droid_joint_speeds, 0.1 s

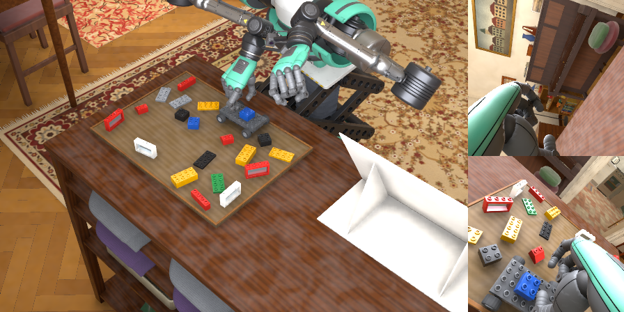R joints 117 3 -87 107 64 -88 90, 423 168 903, 0 3 -100, 96 27 1, 23, tips 17 20 106, 17 73 107, 6 44 68, -10 42 60, -22 40 54. L joints 130 85 -75 132 47 -104 29, 464 428 1100, 16 65 -74, -92 -16 -35, 24, tips 16 -20 106, 17 -74 107, 6 -44 75, -10 -40 66, -21 -39 60. Torso joints 127. Base. Camera 1163 1217 1969, -40 -59 -70, -82 57 -1

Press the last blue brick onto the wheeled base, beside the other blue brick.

[-0.13, 0.44, 0.00, 0.00, -0.02, 0.52, -0.97, 0.76, 0.000, 0.000, 0.000, 0.000, 0.000, 0.000, 0.000, -0.003, 0.026, 0.000, -0.003, 0.018, 0.000, 0.000, 0.000, 0.01, 0.03, 0.01, 0.01, 0.01, 0.01, -0.01, 0.75, 0.000, 0.000, 0.000, 0.000, 0.000, 0.000, 0.000, 0.000, 0.000, 0.000, 0.000, 0.000, 0.000, 0.000, 0.000, 0.000, 0.000, 0.000, 0.00]
